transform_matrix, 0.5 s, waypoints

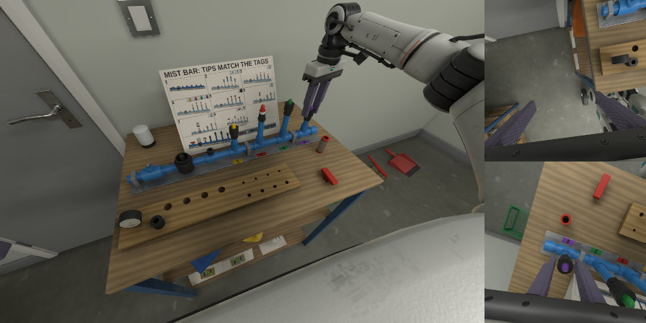R 576 -433 137, 0 0 -100, -24 97 0, 41. L 320 385 190, 0 0 -100, 0 -100 0, 128. Base. Head -18 49. Camera 144 -24 466, 63 -21 -75, -31 -95 0
right matrix: -0.971 -0.241 0.000 0.576 -0.241 0.971 -0.003 -0.433 0.001 -0.003 -1.000 0.137; gripper: 0.041
left matrix: 1.000 0.001 0.000 0.320 0.001 -1.000 -0.001 0.385 0.000 0.001 -1.000 0.190; gripper: 0.128
base: 0.000 0.000 0.000
head: -0.318 0.851

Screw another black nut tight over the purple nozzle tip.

right matrix: -0.285 -0.958 0.003 0.576 -0.958 0.285 -0.001 -0.433 0.000 -0.003 -1.000 0.137
left matrix: 1.000 0.001 0.000 0.320 0.001 -1.000 -0.001 0.385 0.000 0.001 -1.000 0.189
